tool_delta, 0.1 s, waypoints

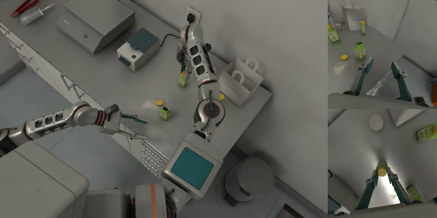R 141 1068 721, 0 100 0, 46 0 -89, 30. L -51 1072 427, 87 49 -4, -5 0 -100, 64. Camera 1175, 3 90 44, 100 -4 0

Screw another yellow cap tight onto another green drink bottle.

R500500506500500584489 L500500500500501499500
